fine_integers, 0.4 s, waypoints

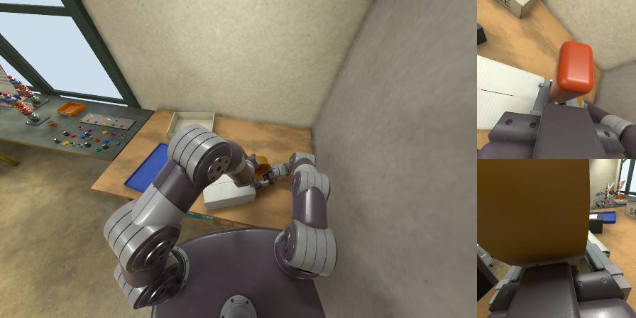R 451 -131 118, -8 100 0, 100 8 0, 94. L 457 -110 265, 76 -20 -62, 7 -92 39, 26. Base. Camera 15 -11 871, 60 -8 -80, -13 -99 0
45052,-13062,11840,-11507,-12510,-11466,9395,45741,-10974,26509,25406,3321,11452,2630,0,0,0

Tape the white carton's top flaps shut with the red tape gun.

44948,-13106,11299,-11729,-12746,-11322,9400,45653,-9894,28293,24947,3510,11304,0,-10,2,-4
